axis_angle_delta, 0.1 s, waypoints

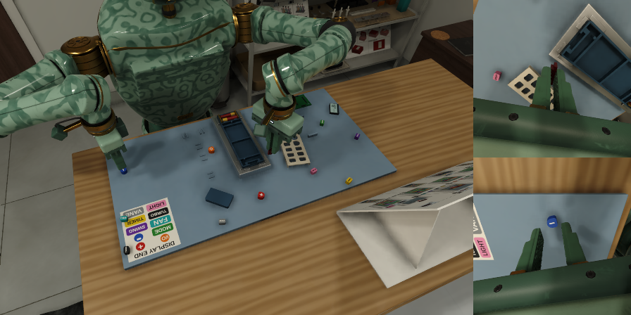R 431 -245 864, 0 0 -100, -99 -17 0, 26. L 573 116 891, 0 1 -100, -93 -36 0, 6. Base. Camera 989 -180 1468, -57 27 -78, 42 91 0

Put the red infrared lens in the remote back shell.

right position: -0.1 0.0 0.0; rotation: 0.27 0.07 0.96 0.3
left position: -0.5 -4.7 -1.0; rotation: -0.01 0.00 -1.00 23.4; gripper: 0.0
base: 0.0 0.0 0.0
